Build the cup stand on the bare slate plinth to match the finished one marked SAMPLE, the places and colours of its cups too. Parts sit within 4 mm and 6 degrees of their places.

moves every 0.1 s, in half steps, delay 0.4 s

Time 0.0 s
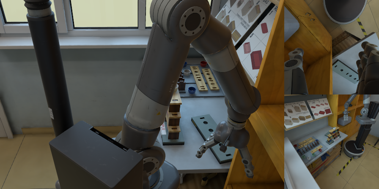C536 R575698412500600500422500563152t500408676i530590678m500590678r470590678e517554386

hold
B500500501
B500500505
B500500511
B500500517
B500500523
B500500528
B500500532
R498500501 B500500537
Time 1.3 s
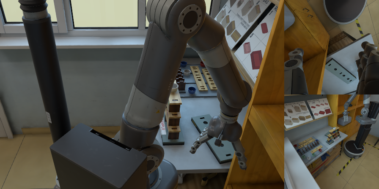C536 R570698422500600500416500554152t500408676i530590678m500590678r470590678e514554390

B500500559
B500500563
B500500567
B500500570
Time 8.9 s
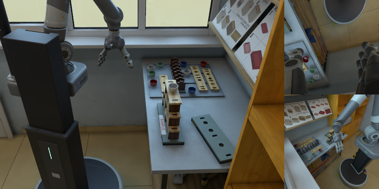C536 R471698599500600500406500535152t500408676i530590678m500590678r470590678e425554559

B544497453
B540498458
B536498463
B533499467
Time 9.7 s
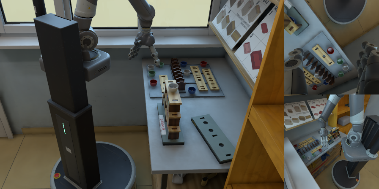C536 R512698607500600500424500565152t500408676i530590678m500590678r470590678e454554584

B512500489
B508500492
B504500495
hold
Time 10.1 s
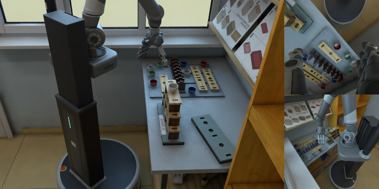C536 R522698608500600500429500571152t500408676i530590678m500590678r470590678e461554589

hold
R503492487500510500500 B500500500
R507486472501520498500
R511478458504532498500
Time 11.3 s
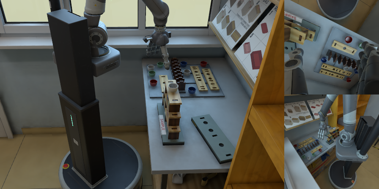C536 R529688590504600503472498596152t500408676i530590678m500590678r470590678e453552585

R517462431500552497500
R517462431498552496500
R517464434498550496500
R514470444498544496500
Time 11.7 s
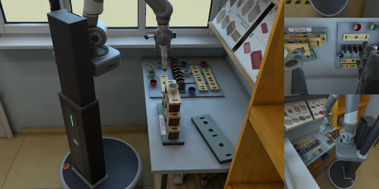C536 R533680575508600503513496599152t500408676i530590678m500590678r470590678e449552583

R514476454498536496500
R515482466498528499500
R518488474499526504500
R528490469499534504500
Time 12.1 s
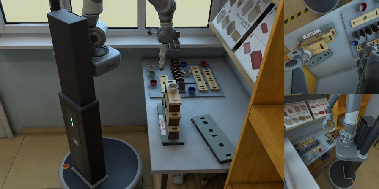C536 R537671560511599499550495586152t500408676i530590678m500590678r470590678e447552582

R535490459499542504500
R539494454498550506500
R542500451496554505500
R546506449495554503500
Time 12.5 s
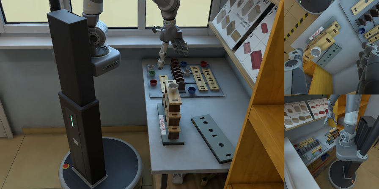C536 R541668552510599496570496572152t500408676i530590678m500590678r470590678e452552581

R544512448495554503500
R543520450495556503500
R544526451493556502500
R544532451492554501500
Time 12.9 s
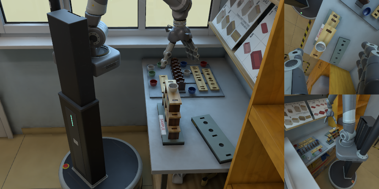C536 R550667541504600491592500539152t500408676i530590678m500590678r470590678e467555580

R543538450490554500500
R543544447488554498500
R544550448488554498500
R543562450487554497500
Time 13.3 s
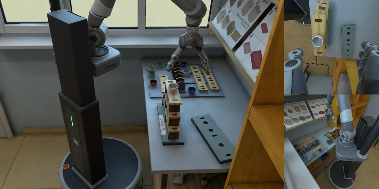C536 R560672530496599487600504496152t500408676i530590678m500590678r470590678e484562578

R543574450487552497500
R540588453487548497500e579576484
R538602456485544496500e575582483
R530612463488536496500
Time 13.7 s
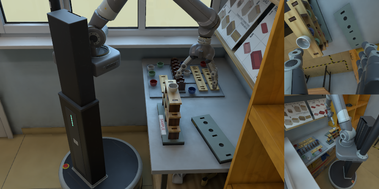C536 R569682518488598482589502454152t500408676i530590678m500590678r470590678e503574577

R524616473491530495500
R519618479491522495500
R513618484493514497500
R509610489495510496500
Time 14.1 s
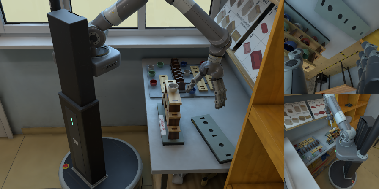C536 R578703508482596478566495425152t500408676i530590678m500590678r470590678e521593573

R508598491497508497500
R505576494497504497500
R504554498498502496500
R501526498
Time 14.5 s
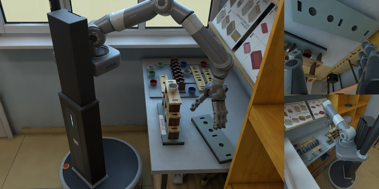C536 R582729504479595476552490415152t500408676i530590678m500590678r470590678e531612570

hold
R500498500
hold
R502502501
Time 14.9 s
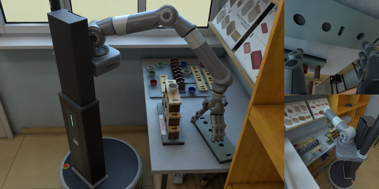C536 R582745502479595476548489413152t500408676i530590678m500590678r470590678e534622569

R506510502
R509518502500502500500
R506522502
R500522500
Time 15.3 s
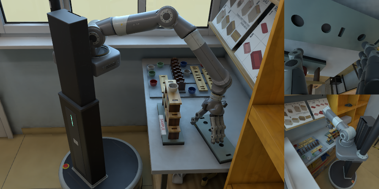C536 R583745502480595475549488413152t500408676i530590678m500590678r470590678e534621569

R500518500
R500516500
R501520498503500503500
R501524498506500505500
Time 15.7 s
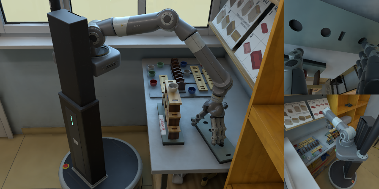C536 R584749503479595476548488413152t500408676i530590678m500590678r470590678e535626568

R498518499
hold
Rm500498501
hold
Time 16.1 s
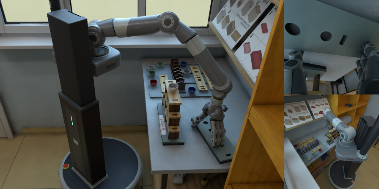C536 R584752502478595477548490413152t500408676i530590678m500592678r470590678e535629566

R500514500m500497501
R503514503506504505500
R504514508506510505500
R500514523505512507500m500497502
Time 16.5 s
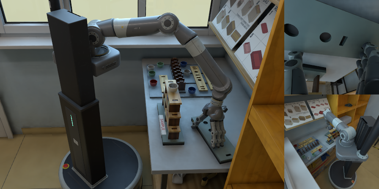C536 R584753502479595476548488413152t500407676i530591678m500592677r470590678e535629567

R497514539504516508500m500496502
R490514554502518507500
R487514564501516506500i500494503m500492504
R487514564501516506500t500496498i500487506m500490504
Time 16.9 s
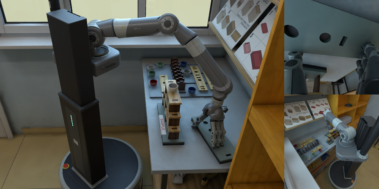C536 R584753503477594476546489412152t500409677i530593677m500593677r470590678e535630568

R486514556502514504500i500478510m500489505
R493514541t500495498i500472513m500489504
Rt500494498i500469514
Rt500494497i500468513
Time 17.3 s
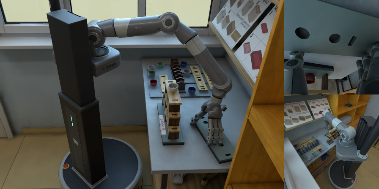C536 R581753510472593477540490409152t500410677i530610668m500595677r470590678e536629573

R501518518t500495497i500465513m500494502
R501514518i500463513
R501490511505504504500i500461513m500496501
R503464503503502500500i500461513m500498501
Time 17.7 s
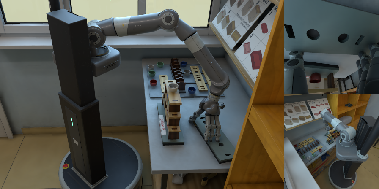C536 R580752513473593476539488409152t500407676i530604672m500588679r470590678e536627576

R515456491507502495500i500469509m500504499
R532460477512504489500t500499500i500493502m500506498
R553470460518508478500t500502501i500518495
R575476452522510469500t500503502i500525494
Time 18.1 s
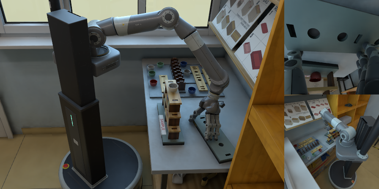C536 R581748514475593475539486409152t500405674i530575683m500584680r470590678e535623578

R585482448523510465500t500504502i500522494
R589488446523510459500
R584496452520508459500i500504498
R572504458516506464500
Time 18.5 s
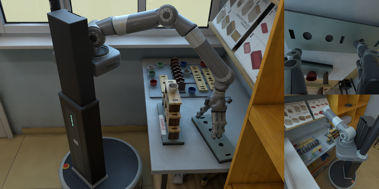C536 R593741507489598487533491406152t500405675i530579682m500590679r470590678e532620565

R556506468513506472500i500501499
R539506477509506479500
R522504489503502487500
hold
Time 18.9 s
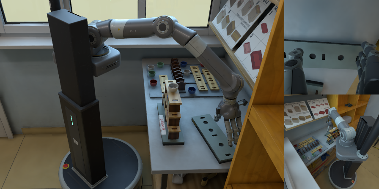C536 R611740496515599501526497403152t500407676i530590679m500590678r470590678e529628547

hold
hold
hold
Ri500506498r500506497
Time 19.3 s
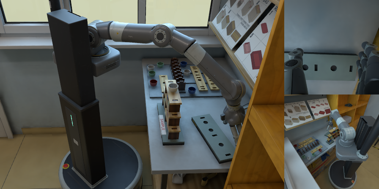C536 R617741493524597505524499403152t500407676i530591678m500590678r470590678e527632542

Ri500516492r500517492
R500500500i500524486r500522488
Ri500520488r500523487
Ri500516489r500518488
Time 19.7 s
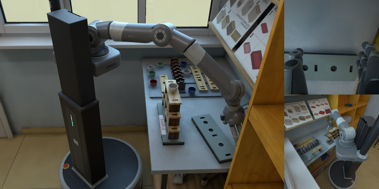C536 R617741493525597505523499403152t500407676i530591678m500590678r470591678e527631542

Ri500512491r500514489
Ri500509492
Ri500506495
R500504500r500505496
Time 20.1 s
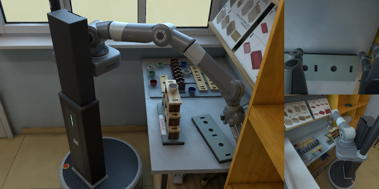C536 R617741493525597505523499403152t500407676i530615664m500590678r470617664e527631542

R502520501
R502538501r500504497
R499548502501502498500r500501499
R500544500
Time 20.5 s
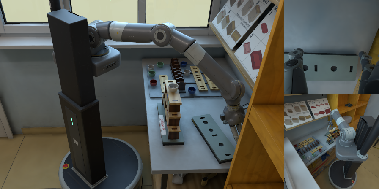C536 R617742493525597505524499403152t500408676i530624657m500590678r470622660e527632542

R500534500
R500526500
R500514500r500502498
hold
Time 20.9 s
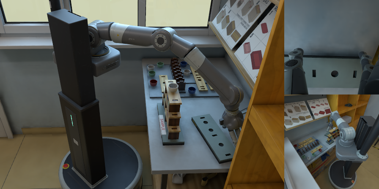C536 R617751493525597505523499403152t500408676i530625657m500590678r470624658e528639540

hold
hold
R490500497
R477500497
